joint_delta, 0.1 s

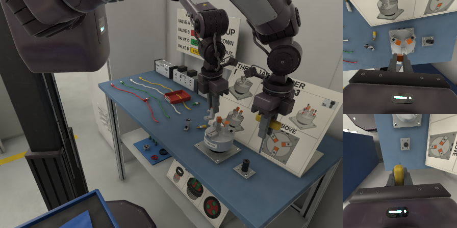R joints 112 25 -138 80 -55 26 -156, 573 -218 215, 0 0 -100, 85 53 0, 17. L joints 95 3 -109 85 -73 -3 12, 479 -25 187, 14 6 -99, 34 -94 -1, 15. Torso joints 892. Base. Camera 270 -707 581, 8 85 -51, 100 -9 0

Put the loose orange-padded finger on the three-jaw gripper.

R504499501501497502500483 L499450465431522535587485 T497 B500500500
